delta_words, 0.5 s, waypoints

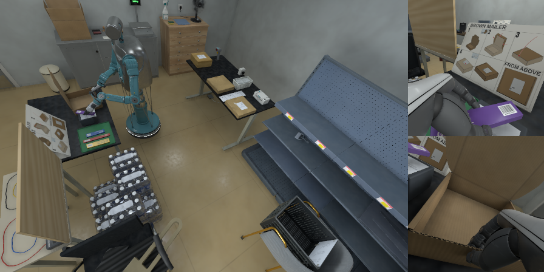R -922 1291 1389, 6 98 -20, -96 0 -29, 0, tips 13 41 124, 21 53 126, 5 59 124. L -910 1237 1107, -69 72 0, 2 1 100, 19, tips 15 -24 124, 15 -71 125, 7 -44 68. Base. Camera 2104, 13 78 61, 99 -16 0

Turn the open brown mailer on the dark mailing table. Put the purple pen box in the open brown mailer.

R left 17 up 51 away 4 tipnear 2 tipright 1 open 27t502483501i500516499m500514501 L left 68 down 3 away 88 cw 20 close 15t501492499i501508499m500499498 B500500500
